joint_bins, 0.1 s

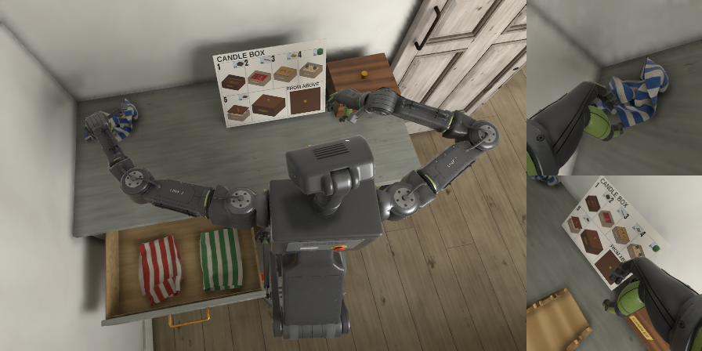R joints 95 59 -83 129 76 -60 43, 414 -114 1011, 2 13 -99, 82 57 9, 40, tips 15 19 124, 24 74 125, 6 74 125, -10 40 66, -21 39 59. L joints 76 77 -82 45 84 -48 13, 455 755 891, 0 0 -100, -75 -66 0, 36, tips 15 -22 124, 24 -73 125, 6 -72 125, -10 -41 66, -22 -39 59. Torso joints 379. Base. Camera -220 157 2052, 37 0 -93, -4 -100 -2

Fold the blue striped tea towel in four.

128 128 128 128 128 128 128 106 128 128 128 128 128 128 128 128 128 128 128 128 128 128 128 125 128 128 127 130 130 128 94 128 128 128 128 128 128 128 128 128 128 128 128 128 128 128 128 128 128 128
